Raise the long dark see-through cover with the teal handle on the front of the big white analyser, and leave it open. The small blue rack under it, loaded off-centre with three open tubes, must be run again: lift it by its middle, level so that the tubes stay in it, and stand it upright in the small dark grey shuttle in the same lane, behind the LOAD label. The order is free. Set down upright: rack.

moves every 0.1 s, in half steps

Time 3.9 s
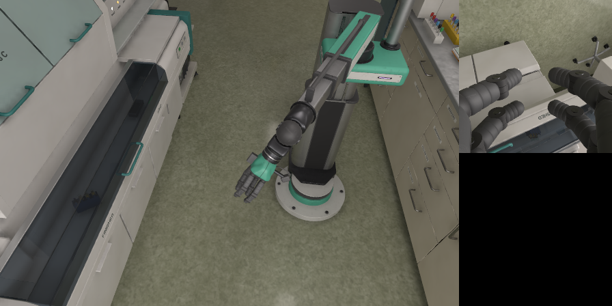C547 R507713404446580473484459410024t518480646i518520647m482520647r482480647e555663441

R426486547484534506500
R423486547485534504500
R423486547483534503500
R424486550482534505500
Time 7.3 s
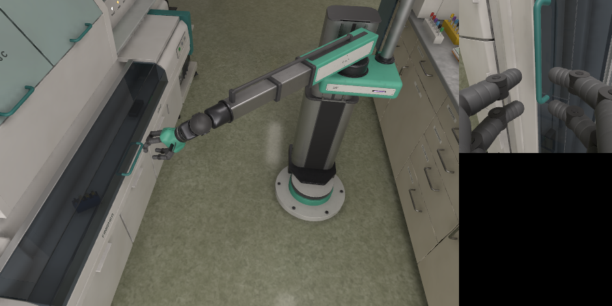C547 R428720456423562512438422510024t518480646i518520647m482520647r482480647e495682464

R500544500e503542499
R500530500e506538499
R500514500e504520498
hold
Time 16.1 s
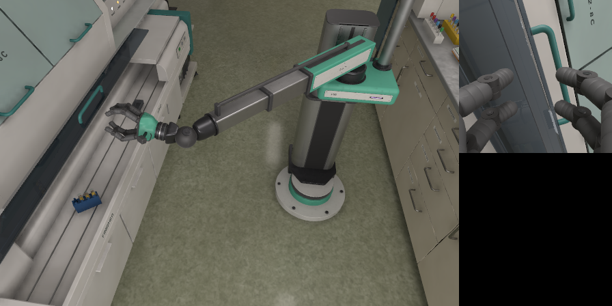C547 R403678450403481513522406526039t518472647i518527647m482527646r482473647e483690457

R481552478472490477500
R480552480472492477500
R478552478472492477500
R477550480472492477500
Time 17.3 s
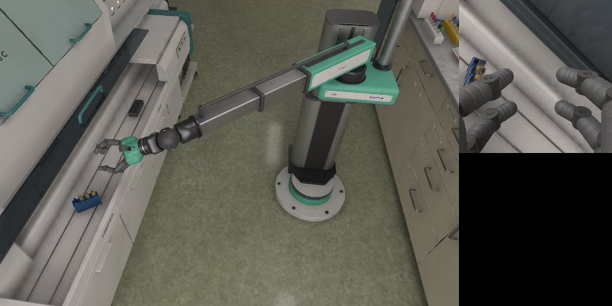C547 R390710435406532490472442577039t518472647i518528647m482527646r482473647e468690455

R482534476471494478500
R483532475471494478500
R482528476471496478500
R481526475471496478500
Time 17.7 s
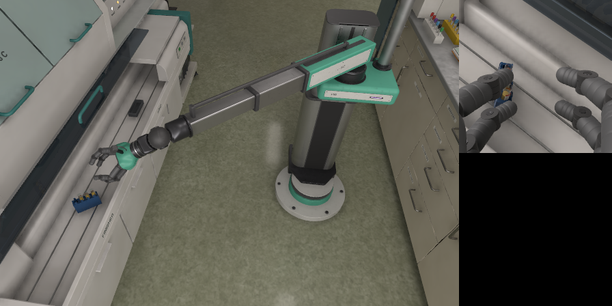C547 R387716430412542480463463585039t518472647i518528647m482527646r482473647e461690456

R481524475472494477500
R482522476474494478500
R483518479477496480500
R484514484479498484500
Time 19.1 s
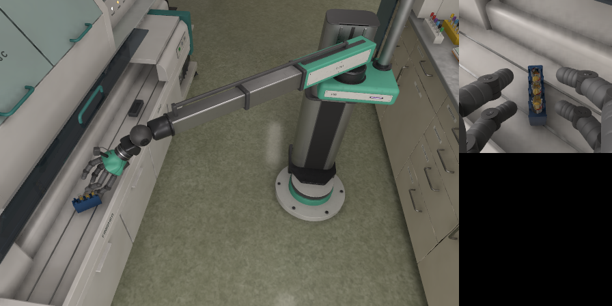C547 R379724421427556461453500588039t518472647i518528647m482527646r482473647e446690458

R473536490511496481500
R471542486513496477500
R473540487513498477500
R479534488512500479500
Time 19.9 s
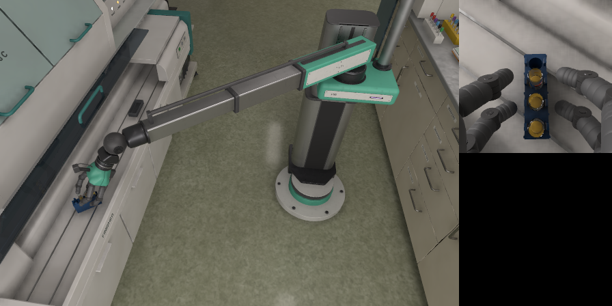C547 R372737417445577469451500587039t518472647i518528647m482527646r482473647e427690449

hold
R500500500
hold
hold
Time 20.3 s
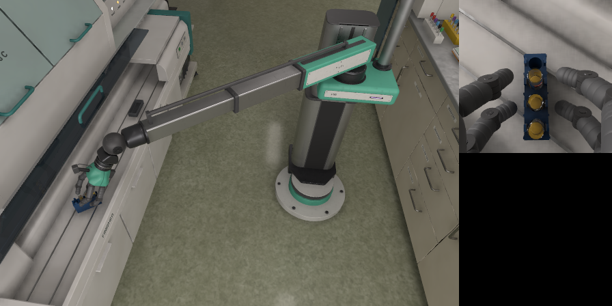C547 R371737417445578469451500587039t518472647i518528647m482527646r482473647e427690449

hold
R500504500
R500514500e500514500
R500520500e500520500
R500518500e500518500
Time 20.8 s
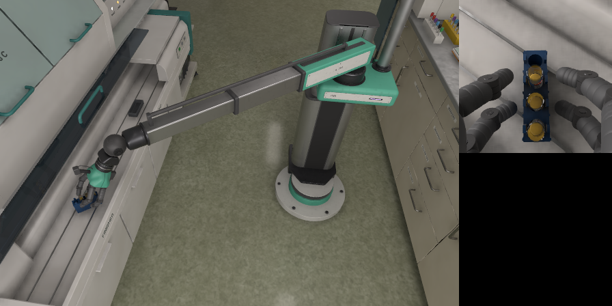C547 R371740417445578469451500587039t518472647i518528647m482527646r482473647e427692449

hold
hold
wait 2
Rt500503500i500497500m500498501r500503500
Rt500511500i500488500m500490501r500511500
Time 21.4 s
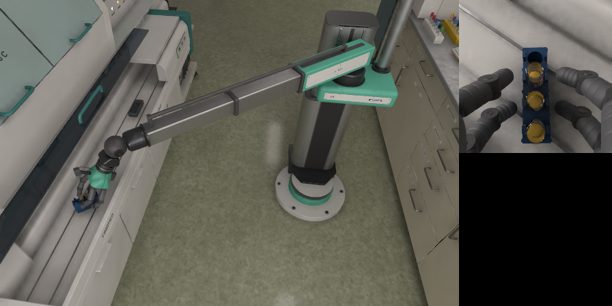C547 R371741417445577469451500587038t518473647i518527647m482527646r482473647e427693449

Rt500513500i500487500m500488500r500512500
Rt500509500i500492500r500508500
Rt500505498i500492497m500492497r500508497
Rt500511495i500482492m500484493r500516493
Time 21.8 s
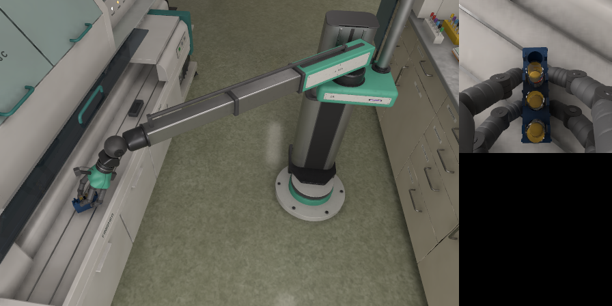C547 R372741417445577469451500587020t518483647i518518647m482518647r482482647e427693449

Rt500517491i500474487m500475488r500525488
Rt500518492
Rt500517492
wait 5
R500496500
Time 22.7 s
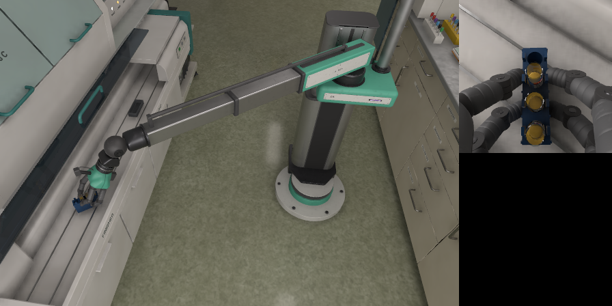C547 R371741417445577469451500587017t518484646i518517646m482517646r482484646e427693449

R500486500e500486500
R500470500e500470500
R500462500e500462500
R500466500e500466500
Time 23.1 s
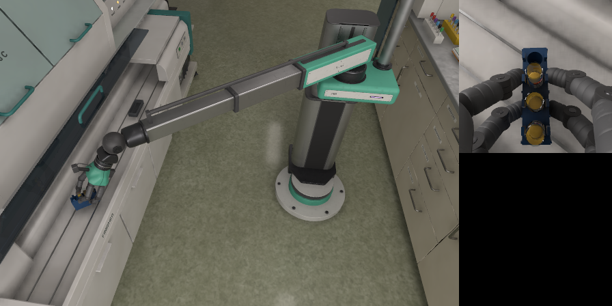C547 R371735417445577469451500587017t518484646i518517646m482517646r482484646e427688449

R500482500e500482500
hold
hold
hold
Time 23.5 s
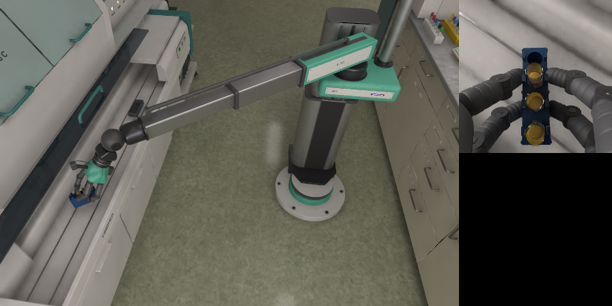C547 R371733417445578469451500587017t518484646i518517646m482517646r482484646e427686449

hold
R502498511500498500500
R503498524500496500500
R504498541500492500500
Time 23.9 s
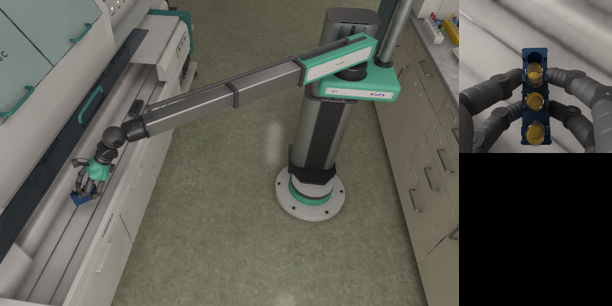C547 R372733421445577468449500586017t518484646i518517646m482517646r482484646e427686452

R507500555500488500500
R509500573500484500500
R512500587500482500500
R511500596500482500500
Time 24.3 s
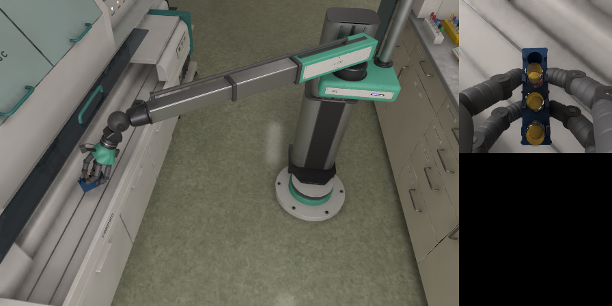C547 R374733438449577462439500579017t518484646i518517646m482517646r482484646e428686469

R512500597500480500500
R512500597501480498500
R511500599501480498500
R511500599500480500500
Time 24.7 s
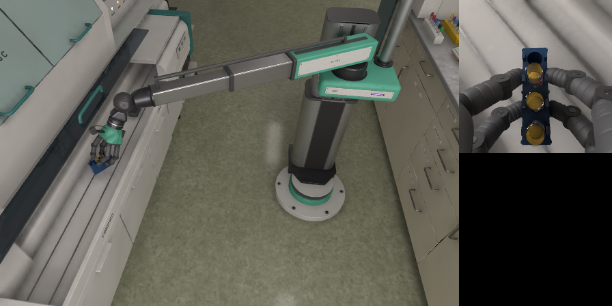C547 R376733456455578456429500571017t518484646i518517646m482517646r482484646e427685493

R510500600500480500500
R511500599500480500500
R511502599500480500500
R512502601500480500500
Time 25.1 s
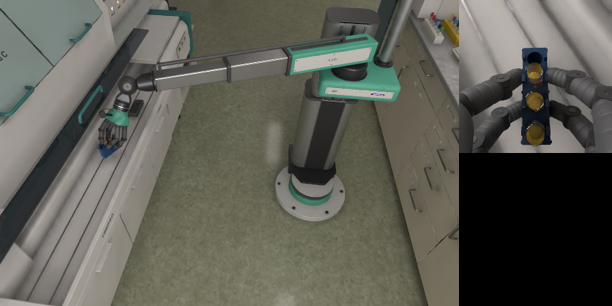C547 R380733481463577448418500557017t518484646i518517646m482517646r482484646e427685516

R511500603500478500500
R511500603501478498500
R511500603501480498500
R512500604500480500500
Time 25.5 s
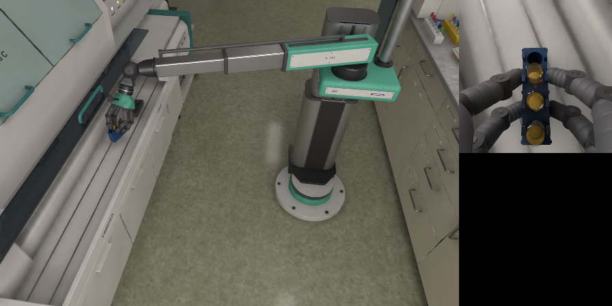C547 R382733501471578444411500545017t518484646i518517646m482517646r482484646e424685539

R512500604500478500500
R512500604501478498500
R511500603501480498500
R512500601500480500500
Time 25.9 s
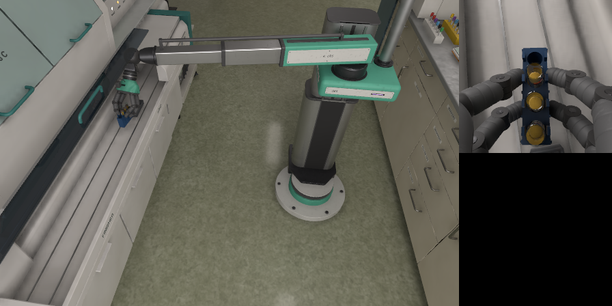C547 R385733524481578440405500530017t518484646i518517646m482517646r482484646e422685562

R510502598500480500500
R510502583500482500500
R508502568500486500500
R506502549500490500500
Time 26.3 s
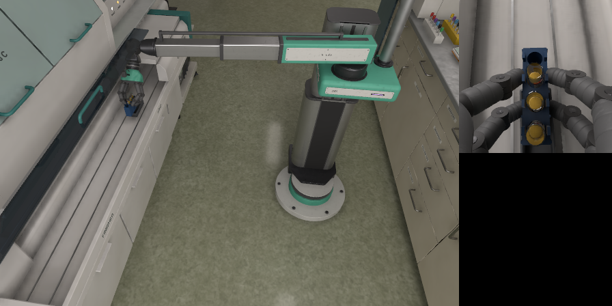C547 R388733544490577438401500516017t518484646i518517646m482517646r482484646e419685580

R502502530500494500500
R500500514
hold
hold
R501500498
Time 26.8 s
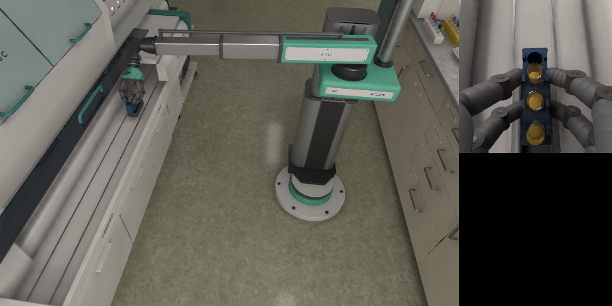C547 R388733547491577437401500514017t518484646i518517646m482517646r482484646e419685584

hold
hold
R501500506
R503500514
R504500519
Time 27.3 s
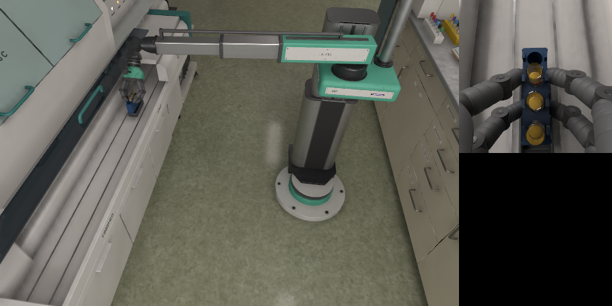C547 R388733549491577437401500515017t518484646i518517646m482517646r482484646e419685585

R504500522
R504500519
R503500514
hold
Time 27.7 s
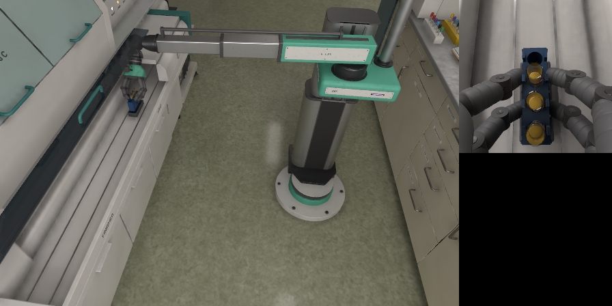C547 R389733552491577437401500514017t518484646i518517646m482517646r482484646e420685588

hold
hold
R500504500
R500516500e500518500
R500530500e500530500
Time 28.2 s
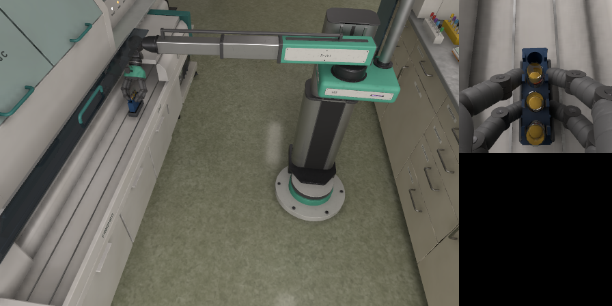C547 R389735552491577437401500514017t518484646i518517646m482517646r482484646e420687589

R500532500e500532500
R500520500e500520500
hold
hold
Rt500516493i500476489m500478491r500522490
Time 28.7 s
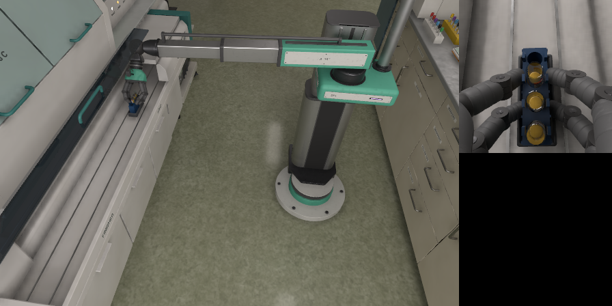C547 R389739552491577437401500515017t518484646i518517646m482517646r482484645e420691589

Rt500508497i500488496m500489497r500511496
Rt500499500i500500501m500500501r500500501
Rt500498500i500501500m500502500r500498500
Rt500498500i500502500m500503500r500497500
Rt500497500i500503499m500504500r500496500
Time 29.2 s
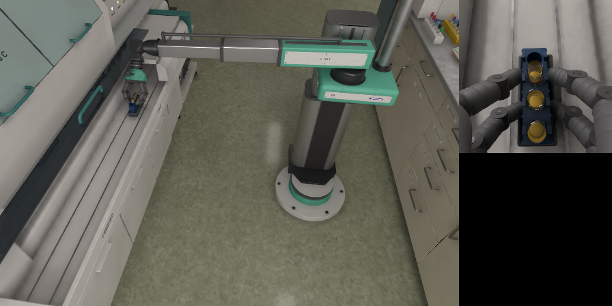C547 R389739552491577437401500515021t518481646i518519647m482518646r482483645e420691589

Rt500493500i500508499m500509501r500491501
Ri500507500m500511502r500489502
Rm500512502r500487502
Rm500513502r500487503
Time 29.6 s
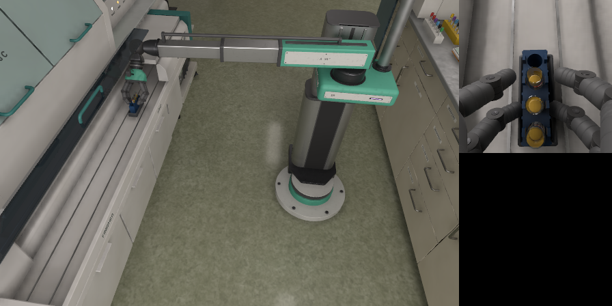C547 R389739552491577437401500514035t518474646i518526646m482520645r482477645e420691589

Rm500514503
Rm500515503r500500501
Rm500516504r500504500
R494498501497500501500m500517504
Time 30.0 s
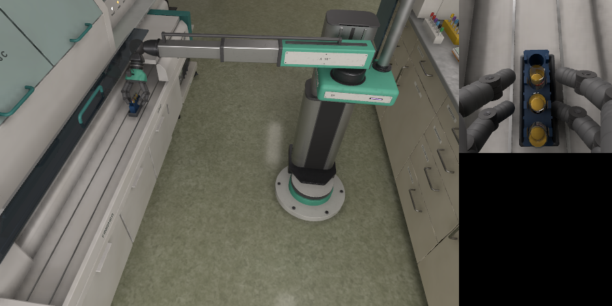C547 R390739552491577437401500514036t518474646i518526647m482521644r482471647e420691589

R494494501494500501500m500518504
R497484498487500501500m500506501
R501472496482500502500m500493499
R503466495476500503500m500490498
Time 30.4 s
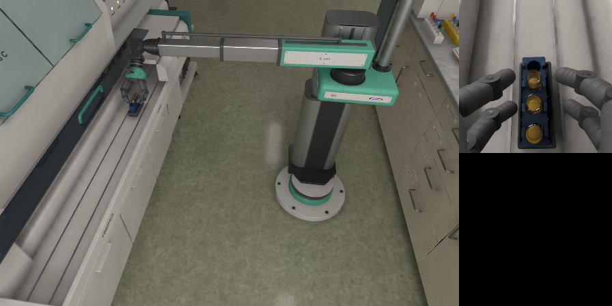C547 R389736552490573432401500515036t518474646i518526647m482536648r482473647e420691592

R507462493473500504500
R508454491473500504500t500499500
R506450492471500504500
R519446489468500505500m500499500
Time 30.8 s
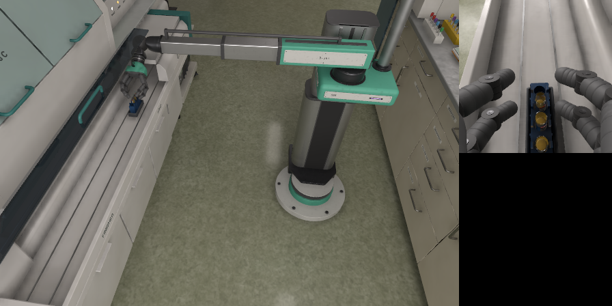C547 R390725549488556418401500515037t518473646i518526647m482527646r482473647e423691597

R543446486468500505500
R567456482474500502500
R583472483484500502500
R588484484492500502500
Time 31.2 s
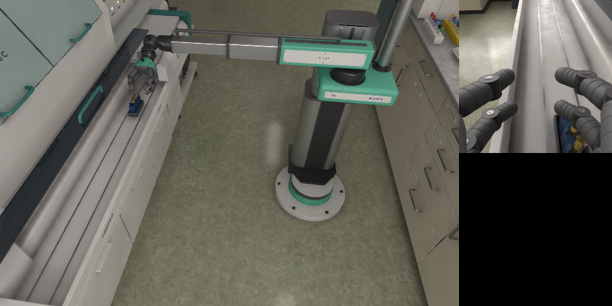C547 R403716546486540409401500515037t518473646i518526647m482527646r482473647e437691598

R581494487
R562500490
R539500495
R521500497
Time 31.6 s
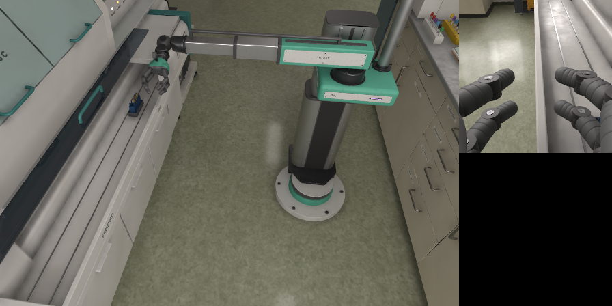C547 R417715543486538409401500515037t518473646i518526647m482527646r482473647e451691596

hold
hold
hold
hold
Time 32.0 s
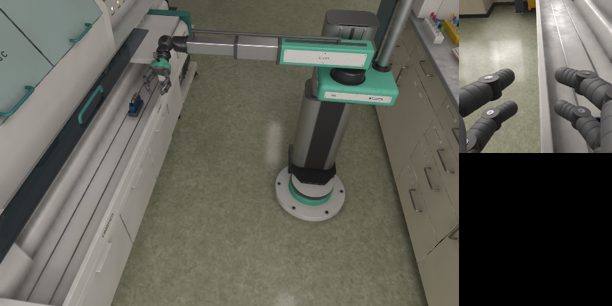C547 R418715543486538409401500515037t518473646i518526647m482527646r482473647e452691596

hold
hold
hold
hold
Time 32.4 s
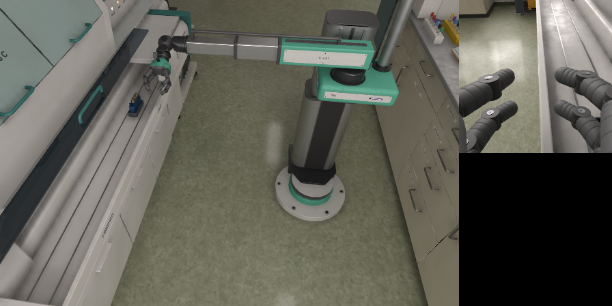C547 R418715543486538409401500515037t518473646i518526647m482527646r482473647e452691596

hold
hold
hold
hold
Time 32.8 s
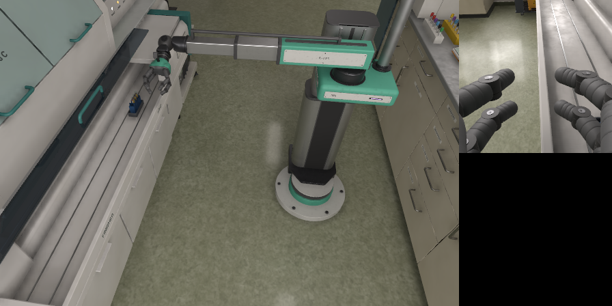C547 R418715543486538409401500515037t518473646i518526647m482527646r482473647e452691596

done
